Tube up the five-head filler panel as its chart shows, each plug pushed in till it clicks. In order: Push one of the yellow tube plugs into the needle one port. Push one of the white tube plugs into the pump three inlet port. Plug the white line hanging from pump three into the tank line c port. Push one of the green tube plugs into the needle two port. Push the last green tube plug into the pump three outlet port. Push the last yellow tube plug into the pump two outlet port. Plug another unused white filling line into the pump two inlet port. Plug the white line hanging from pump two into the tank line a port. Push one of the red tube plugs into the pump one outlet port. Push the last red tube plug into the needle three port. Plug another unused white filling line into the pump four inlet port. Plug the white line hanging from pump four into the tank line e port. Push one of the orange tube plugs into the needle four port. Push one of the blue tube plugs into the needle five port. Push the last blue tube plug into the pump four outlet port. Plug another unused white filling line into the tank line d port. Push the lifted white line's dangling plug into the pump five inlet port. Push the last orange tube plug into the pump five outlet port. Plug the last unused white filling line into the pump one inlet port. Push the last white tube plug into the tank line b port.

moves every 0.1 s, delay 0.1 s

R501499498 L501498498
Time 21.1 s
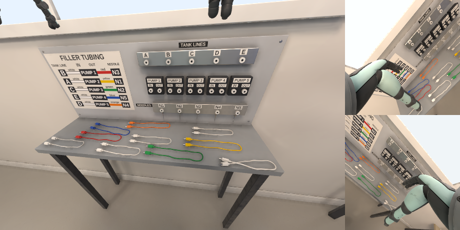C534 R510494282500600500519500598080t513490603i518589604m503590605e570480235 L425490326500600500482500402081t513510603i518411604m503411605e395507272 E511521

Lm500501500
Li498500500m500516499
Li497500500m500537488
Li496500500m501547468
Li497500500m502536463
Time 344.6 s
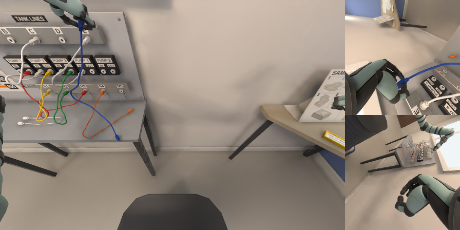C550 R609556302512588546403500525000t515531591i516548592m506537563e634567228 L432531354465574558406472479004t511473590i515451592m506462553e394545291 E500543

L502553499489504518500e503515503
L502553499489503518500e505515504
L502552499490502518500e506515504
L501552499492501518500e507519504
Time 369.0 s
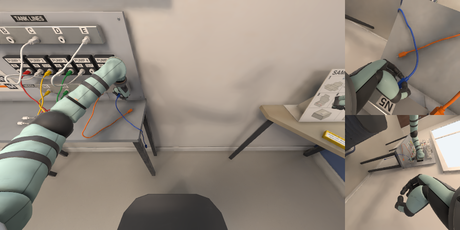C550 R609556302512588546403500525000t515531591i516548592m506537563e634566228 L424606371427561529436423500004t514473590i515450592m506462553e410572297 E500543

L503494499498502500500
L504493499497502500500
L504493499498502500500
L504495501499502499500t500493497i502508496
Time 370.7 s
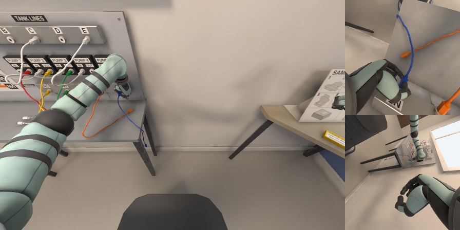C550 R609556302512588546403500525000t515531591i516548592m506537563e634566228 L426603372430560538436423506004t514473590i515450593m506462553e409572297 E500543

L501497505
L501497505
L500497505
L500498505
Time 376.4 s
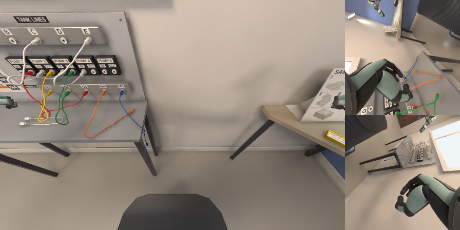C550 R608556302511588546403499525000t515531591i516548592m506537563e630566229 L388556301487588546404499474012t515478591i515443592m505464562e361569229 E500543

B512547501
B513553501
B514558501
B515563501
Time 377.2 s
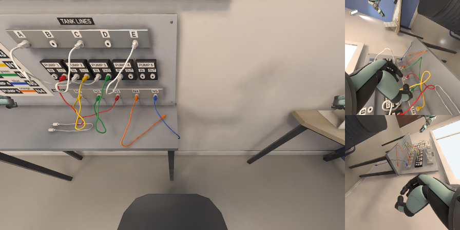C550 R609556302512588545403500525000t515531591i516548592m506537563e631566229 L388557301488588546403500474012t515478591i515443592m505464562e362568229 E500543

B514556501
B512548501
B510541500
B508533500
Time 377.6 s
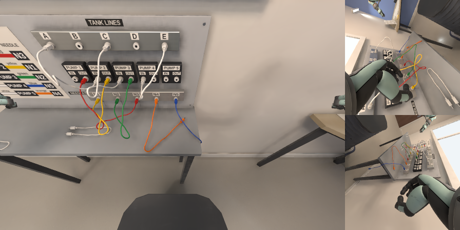C550 R609555302512588545403500525000t515531591i516548592m506537563e633566228 L389557301488588545403500474012t515478591i515443592m505464562e365568229 E500543

B506522500
B503512500
hold
hold
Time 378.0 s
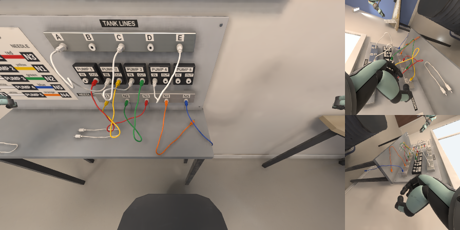C550 R609556302512588545403500525000t515531591i516548592m506537563e635566227 L389557301488588545403500474012t515478591i515443592m505464562e367568228 E500543

hold
hold
hold
hold
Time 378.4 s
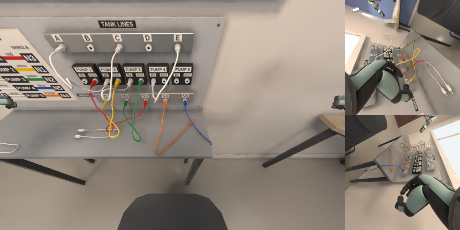C550 R608556302512588546403500525000t515531591i516548592m506537563e633566228 L388556301488588546403500474012t515478591i515443592m505464562e365568229 E500543

hold
hold
hold
hold
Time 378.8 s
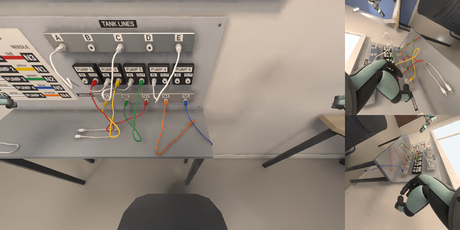C550 R609556302512588546403500525000t515531591i516548592m506537563e634566228 L388556301488588546403500474012t515478591i515443592m505464562e365568228 E500543

R494513502498502501500t500495500i499505500
R488529505495504501500t500491501i499509500
R484540506492505502500
R482547507490506504500t499495500
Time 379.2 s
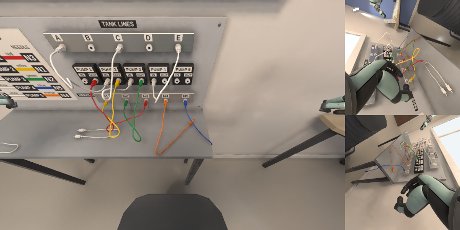C550 R605565304512591540404500529008t515525591i515554592m506537563e633571228 L388556301488588546403500474012t515478591i515443592m505464562e365568228 E500543

R481550507489508505500t500498499e494521501
R480551508488510505500e493522505
R480551508486510506500e493521507
R480551508486510508500
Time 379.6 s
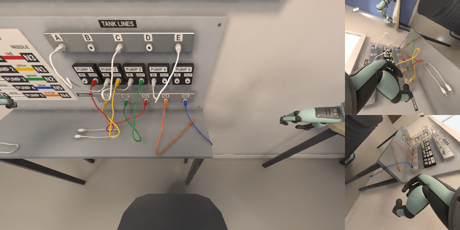C550 R597588307510597521409500541012t515522590i515557592m506537563e630580230 L388556301488588546403500474012t515478591i515443592m505464562e365568228 E500543

R481551508486511509500
R481551509485512509500e489523509
R480552509485513510500e485527511
R480552509486513511500e482530510
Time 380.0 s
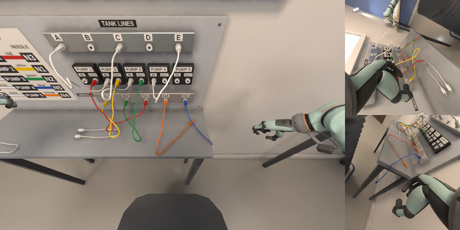C550 R588611310498600497417500556012t515522590i515557592m506537563e625590234 L388556301488588546403500474012t515478591i515443592m505464562e365568228 E500543

R480551509486512512500e480530509
R479550509487512513500e477530509
R478550510488513513500e474531508
R477550511488513513500e471530509
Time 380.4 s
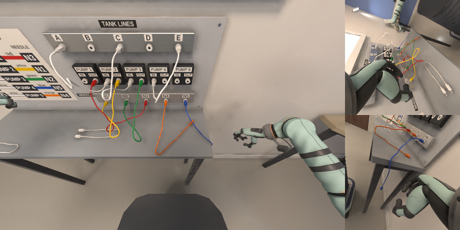C550 R578634314478595478429499570012t515522590i515557592m506537563e615603238 L388556301488588546403500474012t515478591i515443592m505464562e365568228 E500543

R476549511489512513500e469528510
R475549511491511513500
R474549511492511513500
R473548511493510512500
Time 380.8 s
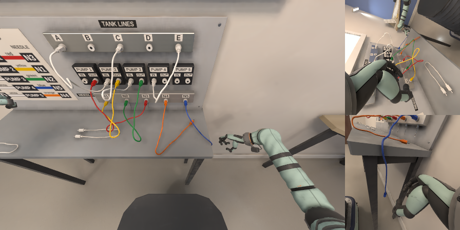C550 R566656319455583469442499581012t515522590i515557592m506537563e602614243 L388556301488588546403500474012t515478591i515443592m505464562e365568228 E500543

R473548511494509511500
R473548510495509510500
R476545507496507507500
R479540503497505505500
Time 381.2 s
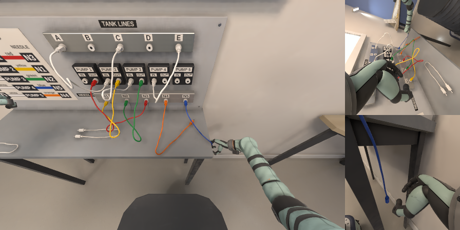C550 R553677323437571468453499588012t515522590i515557592m506537563e586619253 L388556301488588546404500474012t515478591i515443592m505464562e366568228 E500543

R484532500
R488524498500502500500
R493515497
R497508498
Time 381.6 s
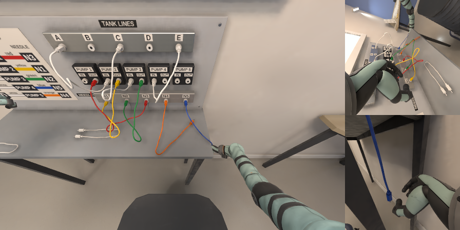C550 R547691323433568468456499590012t515522590i515557592m506537563e578619260 L388556301488588546403500474012t515478591i515443592m505464562e366568228 E500543

hold
hold
hold
R500499499
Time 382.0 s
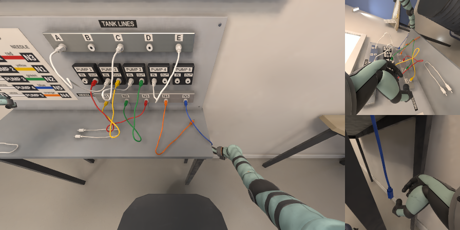C550 R546692323434568469457499590012t515522590i515557592m506537563e578619261 L388556301488588546403500474012t515478591i515443592m505464562e366568228 E500543

hold
R496499498500500499500
R488500496500499497500
R484500495
R486498495
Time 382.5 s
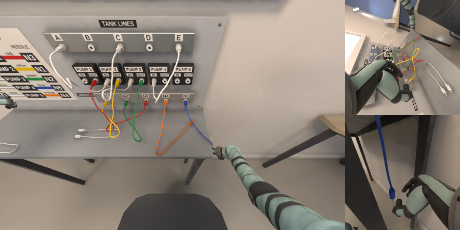C550 R543693322436570468456500590012t515522590i515557592m506537563e577621258 L388556301488588546403500474012t515478591i515443592m505464562e366568228 E500543

R490498494
R493498496
R496499497
hold
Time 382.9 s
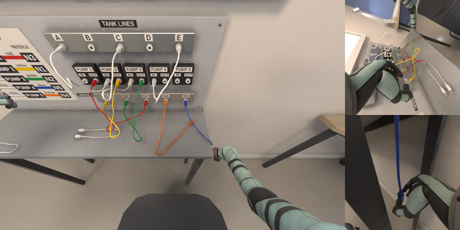C550 R538692320436570468456500590012t515522590i515557592m506537563e576622255 L388556301488588546403500474012t515478591i515443592m505464562e366568228 E500543

hold
Rt500503500i500497500
Rt500505500i500495500
Ri500495500
Ri501495500
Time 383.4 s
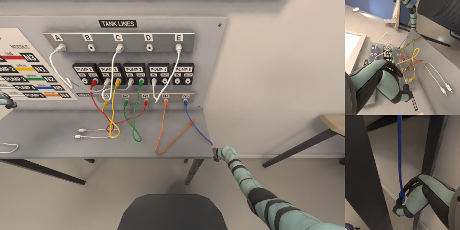C550 R538693320436570468456500590008t515525590i515554592m506537563e576622255 L388556301488588546403500474012t515478591i515443592m505464562e366568228 E500543

Ri501495500
Rt500501500i501495500
Rt500500499i500498498
Rt501505497i501494496m500500498
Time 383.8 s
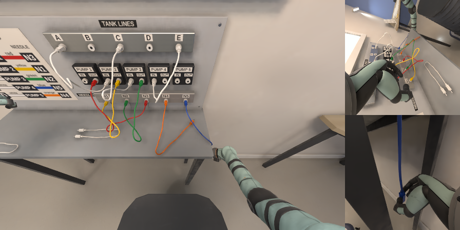C550 R538693320436570468456500590004t515526591i515550592m506537563e576622255 L388556301488588546403500474012t515478591i515443592m505464562e366568228 E500543

Rt501511494i502490493m500500497
hold
Rt501513495i502488494m500500497
Rm500500497
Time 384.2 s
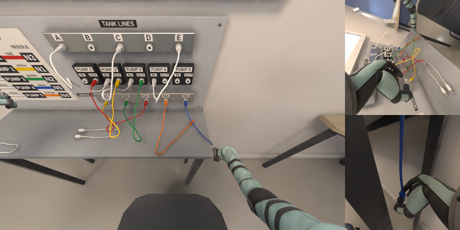C550 R538693320436570468456500590003t515527590i516549591m506537560e576622255 L388556301488588546403500474012t515478591i515443592m505464562e366568228 E500543

hold
Rt502513494i503487493m500500497
hold
R502497499
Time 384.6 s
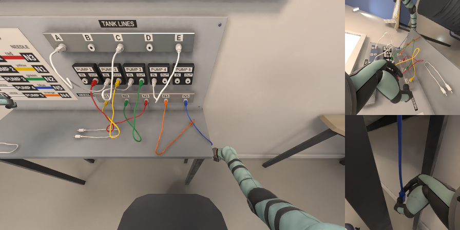C550 R538693320436570468456500590003t515527591i515549592m506537556e576622255 L388556301488588546403500474012t515478591i515443592m505464562e366568228 E500543

R509492501m500500498
R518485502501500499500
R526475503502499498500
R529467503503497497500t501513493m500501498
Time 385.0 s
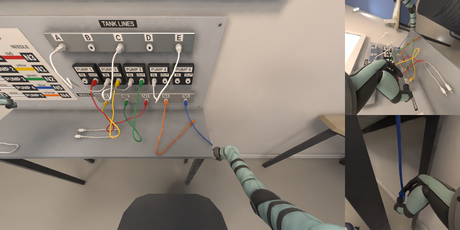C550 R543688321437571469456500590003t515527591i515549592m506537554e582621251 L388556301488588546403500474012t515478591i515443592m505464562e366568228 E500543

R528461503504494496500
R525456503505493495500
R520453502506493495500
R516452500507492495500
